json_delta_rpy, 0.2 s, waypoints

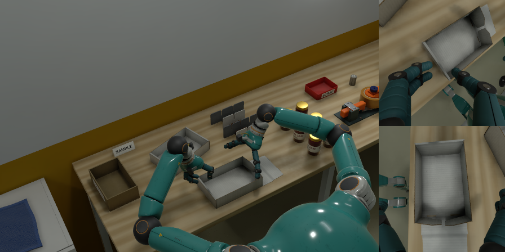R 527 -102 98, 1 49 -87, 100 -6 -2, 126, tips 0 -102 126, 12 102 129, -12 101 129. L 534 74 124, 0 -39 -92, -62 -72 31, 36, tips 0 27 145, 12 -26 147, -12 -26 147. Camera -514 709 1444, 66 -37 -65, -54 -84 -6

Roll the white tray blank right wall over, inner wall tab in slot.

{"right": {"position": {"x": 0.0, "y": 0.0, "z": -0.3}, "thumb": {"thumb_x": 0.0, "thumb_y": 0.1, "thumb_z": 0.3}, "index": {"index_x": 0.0, "index_y": 0.2, "index_z": -0.2}, "middle": {"middle_x": 0.0, "middle_y": 0.5, "middle_z": -0.4}}, "left": {"position": {"x": 0.0, "y": 0.0, "z": -0.4}, "grip": 0.80, "thumb": {"thumb_x": 0.0, "thumb_y": 42.0, "thumb_z": -1.8}, "index": {"index_x": 0.0, "index_y": -39.4, "index_z": -0.8}, "middle": {"middle_x": 0.0, "middle_y": -39.4, "middle_z": -0.8}}}
